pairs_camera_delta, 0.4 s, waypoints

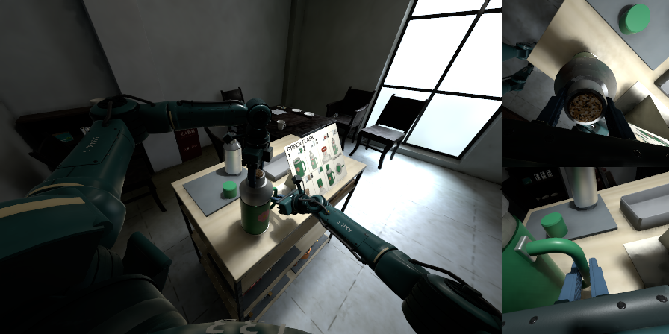R 94 127 686, -56 2 83, 77 -36 52, 13. L 17 32 544, 0 81 58, 39 -54 75, 56. Base. Head 33 35. Camera 1446, 0 -82 -58

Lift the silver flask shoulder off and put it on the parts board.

R: position x=+0 y=+0 z=+0 rotation rx=+0.0 ry=+0.1 rz=+0.1 grip=-13 | L: position x=-12 y=-85 z=-52 rotation rx=-0.3 ry=-0.8 rz=-0.7 grip=-9 | base forward=+0 left=+0 turn_left=+0.0
